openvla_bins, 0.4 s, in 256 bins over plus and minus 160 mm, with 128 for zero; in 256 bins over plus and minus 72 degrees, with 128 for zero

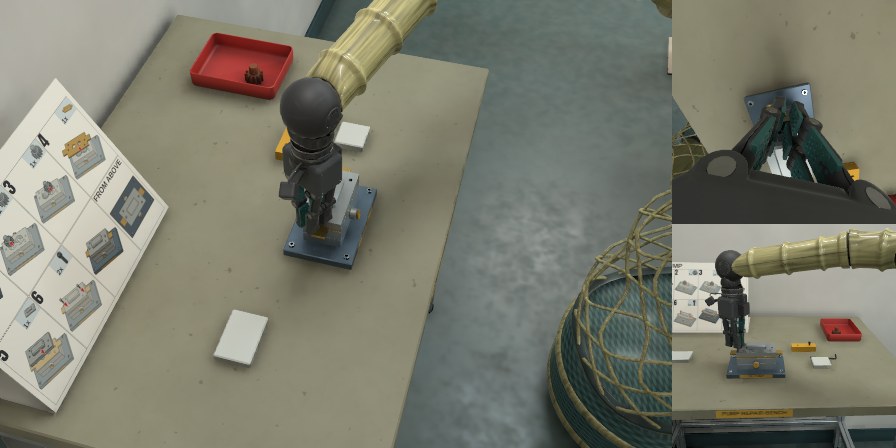R -35 -14 1375, 0 65 76, -71 -54 46, 9. Camera 1132, 0 -65 -76

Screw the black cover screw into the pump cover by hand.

131 130 126 127 113 111 54
